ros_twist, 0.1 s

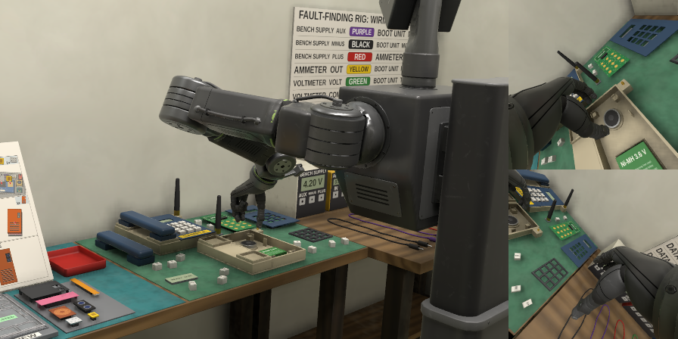R 433 -283 179, 0 0 -100, 98 17 0, 81, tips 13 -10 103, 18 89 104, 3 90 105, -11 90 102, -24 88 86. L 483 -8 74, 0 -1 -100, -100 1 0, 52, tips 13 -7 104, 20 -72 105, 5 -72 105, -8 -34 56, -18 -33 50. Base. Camera -626 1064 526, 70 -68 -21, -69 -72 5

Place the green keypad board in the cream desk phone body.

right_twist: {linear: {x: 0.000, y: 0.000, z: 0.000}, angular: {x: 0.00, y: 0.00, z: 0.00}}
right_gripper: {position: 0.081}
right_thumb: {thumb_x: 0.000, thumb_y: 0.000, thumb_z: 0.000}
right_index: {index_x: 0.000, index_y: 0.000, index_z: 0.000}
right_middle: {middle_x: 0.000, middle_y: 0.000, middle_z: 0.000}
right_ring: {ring_x: 0.000, ring_y: 0.000, ring_z: 0.000}
right_little: {little_x: 0.000, little_y: 0.000, little_z: 0.000}
left_twist: {linear: {x: -0.032, y: 0.015, z: -0.003}, angular: {x: 0.00, y: 0.00, z: 0.00}}
left_gripper: {position: 0.052}
left_thumb: {thumb_x: 0.000, thumb_y: 0.000, thumb_z: 0.000}
left_index: {index_x: 0.000, index_y: 0.000, index_z: 0.000}
left_middle: {middle_x: 0.000, middle_y: 0.000, middle_z: 0.000}
left_ring: {ring_x: 0.000, ring_y: 0.000, ring_z: 0.000}
left_little: {little_x: 0.000, little_y: 0.000, little_z: 0.000}
cmd_vel: {linear: {x: 0.031, y: -0.016}, angular: {z: 0.00}}
